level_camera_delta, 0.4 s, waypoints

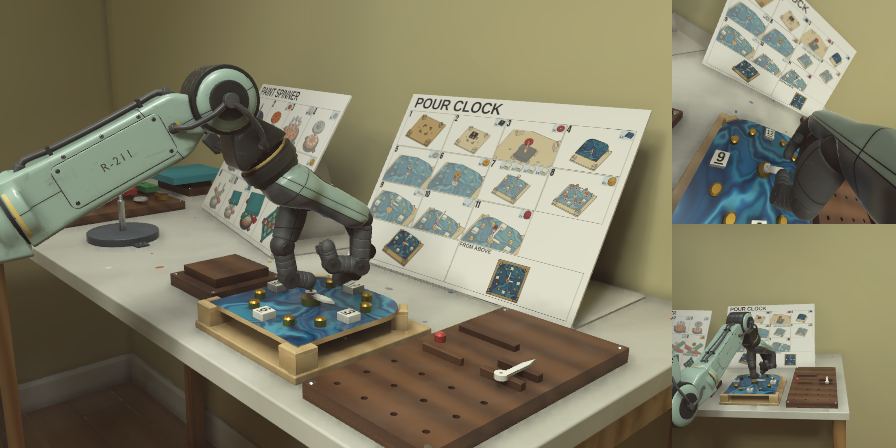R -13 283 809, 0 100 0, 93 0 36, 9, tips 22 36 129, 24 77 131, 8 52 89, -13 48 79. Camera 1164, 0 24 97, 100 0 0

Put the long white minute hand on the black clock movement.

R562497440500549500499t500500500i500500500m500500501r500500500
